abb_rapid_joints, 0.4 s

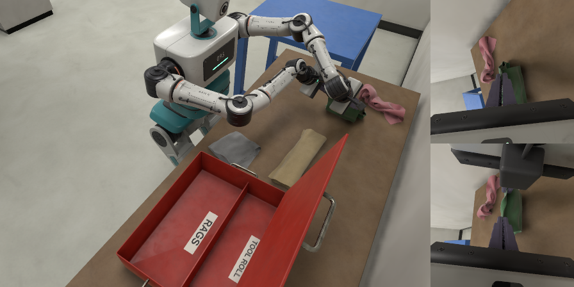R joints 87 -7 -85 77 50 -54 115, 553 260 109, 55 58 -60, -11 -66 -74, 2. L joints 108 6 -121 57 77 -96 -147, 648 246 107, 28 69 -67, -10 -67 -74, 4. Torso joints 288. Base. Camera 704 -803 904, -38 53 -76, 81 59 1
T_ROB_R: MoveAbsJ [87.4,-6.9,-84.8,76.7,49.6,-54.0,115.4], vmax, fine, tool0;
T_ROB_R: g_MoveTo 2.0;
T_ROB_L: MoveAbsJ [107.9,5.7,-121.3,57.1,77.3,-96.2,-147.1], vmax, fine, tool0;
T_ROB_L: g_MoveTo 3.7;
Set_torso [288.2];
Set_base [0.0,0.0,0.0];

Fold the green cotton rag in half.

T_ROB_R: MoveAbsJ [88.1,-1.2,-87.5,82.2,52.2,-55.7,113.9], vmax, fine, tool0;
T_ROB_R: g_MoveTo 0.0;
T_ROB_L: MoveAbsJ [104.9,1.0,-119.3,51.1,80.1,-94.9,-146.7], vmax, fine, tool0;
T_ROB_L: g_MoveTo 2.7;
Set_torso [286.7];
Set_base [-0.1,0.0,0.0];
